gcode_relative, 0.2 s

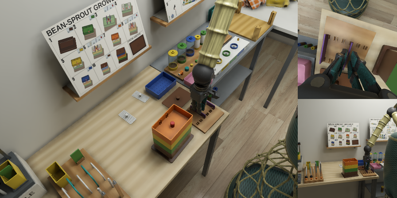R 557 -36 861, 0 0 -100, 32 95 0, 14. Base. Camera 399 642 1767, 34 -54 -77, -89 -45 -8

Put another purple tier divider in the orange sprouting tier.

G91 G1 X0.0 Y-0.1 Z-7.6
